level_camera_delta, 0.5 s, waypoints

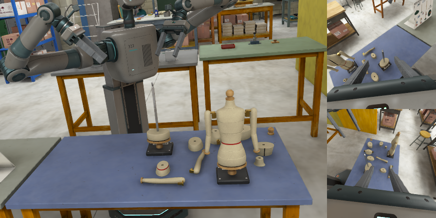R -275 240 1270, 67 74 -1, -2 0 -100, 59. L -17 292 1485, -41 77 -50, -77 0 63, 96. Base. Camera 759, -4 36 93, 99 10 0

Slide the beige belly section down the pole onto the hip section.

R500500500500500500500 L562707475504463498500 B500500500
